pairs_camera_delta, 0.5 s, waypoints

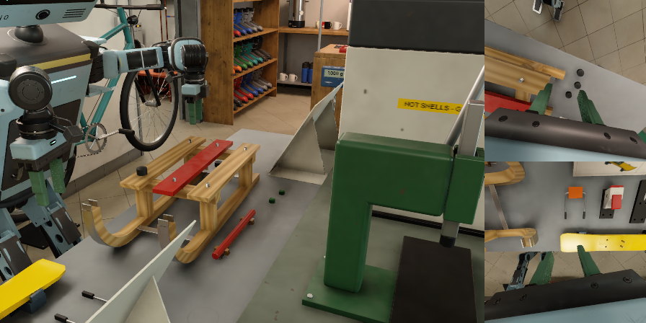R -373 61 859, 0 92 38, -19 38 -91, 46. L -156 -145 1481, 0 93 37, 26 -36 90, 50. Base. Camera 1436, 1 -93 -38

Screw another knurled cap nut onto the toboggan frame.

R: position x=+0 y=+0 z=+0 | L: position x=+16 y=+63 z=+85 rotation rx=-0.1 ry=-10.5 rz=-4.0 | base forward=+0 left=+0 turn_left=+0.0
